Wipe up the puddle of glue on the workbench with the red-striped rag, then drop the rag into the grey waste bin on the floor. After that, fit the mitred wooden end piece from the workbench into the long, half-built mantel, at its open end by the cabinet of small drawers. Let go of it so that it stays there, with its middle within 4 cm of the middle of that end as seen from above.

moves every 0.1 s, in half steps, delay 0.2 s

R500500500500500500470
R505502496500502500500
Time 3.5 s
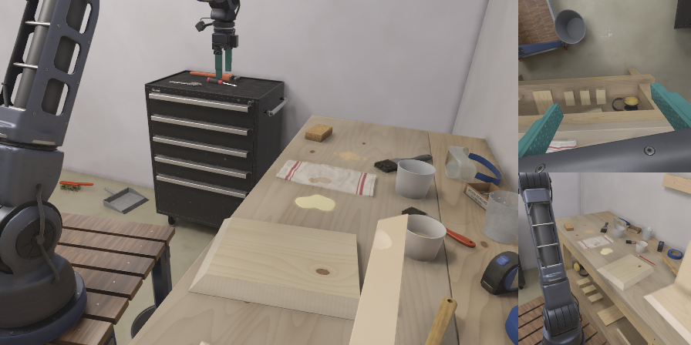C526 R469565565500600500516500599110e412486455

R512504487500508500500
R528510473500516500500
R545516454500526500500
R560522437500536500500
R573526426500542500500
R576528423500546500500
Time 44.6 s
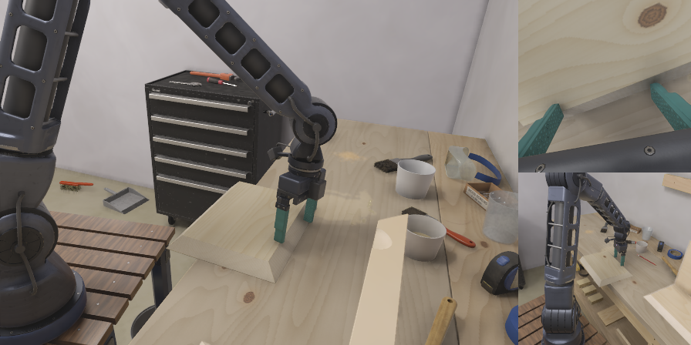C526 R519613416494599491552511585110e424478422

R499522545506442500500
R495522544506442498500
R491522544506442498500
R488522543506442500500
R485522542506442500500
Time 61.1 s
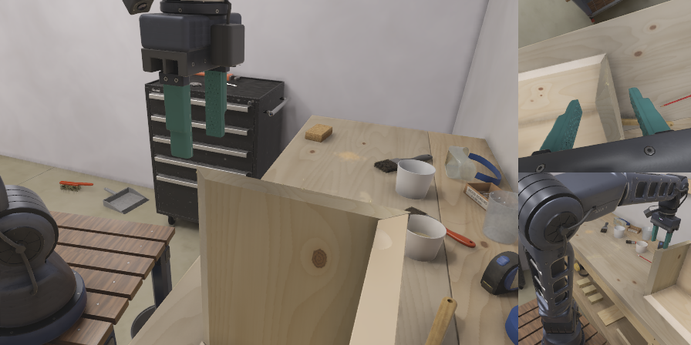C526 R478538348501600499537501593060e351479359

R468494518
hold
R497498503
hold
hold
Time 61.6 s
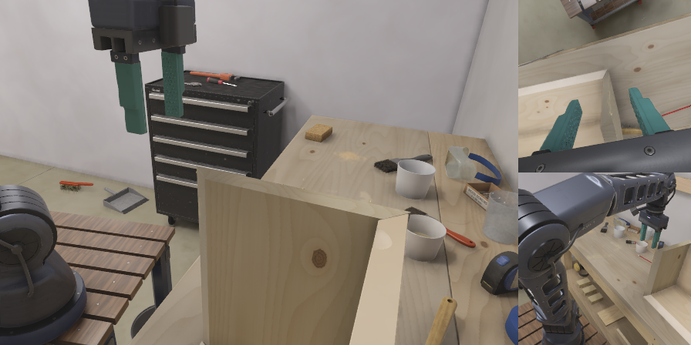C526 R469536353500600499537501593060e343482357

hold
hold
hold
hold
hold
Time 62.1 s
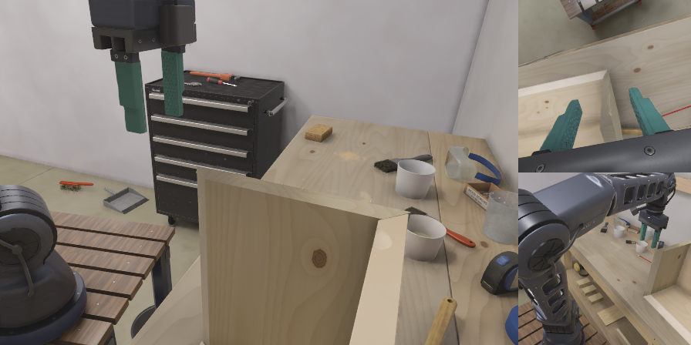C526 R469535353500600499537501593060e344482357

hold
hold
hold
hold
hold
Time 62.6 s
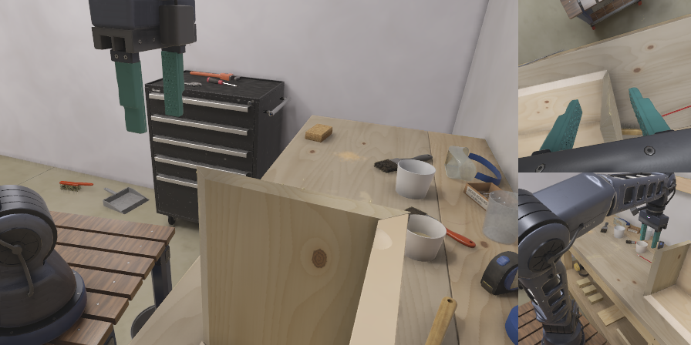C526 R469535353500600499537501593060e344482357

hold
hold
hold
hold
hold
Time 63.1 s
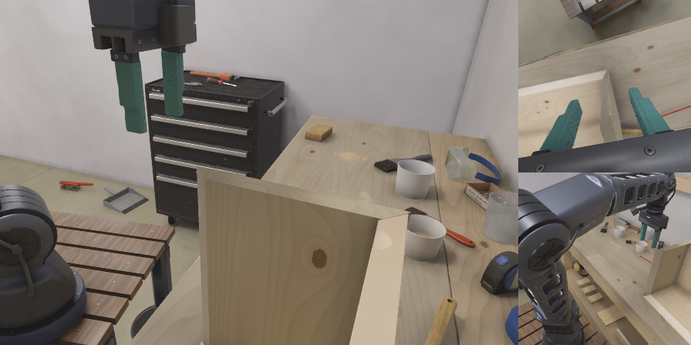C526 R469535353500600499537501593060e344482357

done
